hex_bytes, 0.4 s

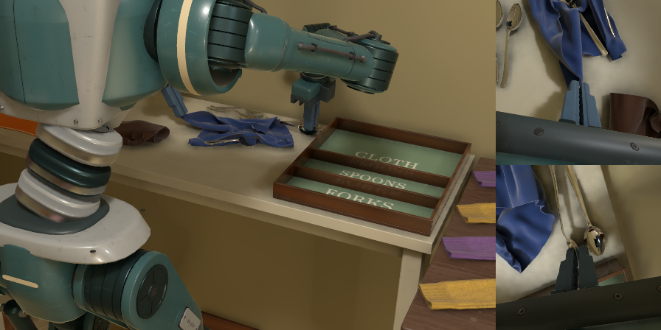R 146 688 1514, -1 99 17, 58 -13 81, 5. L -145 675 1547, 44 88 -17, -57 13 -81, 2. Base. Camera 719, 0 46 89, 100 -1 0

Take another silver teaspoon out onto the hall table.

7F97F5856800800800F60800800800800800800F97800800800
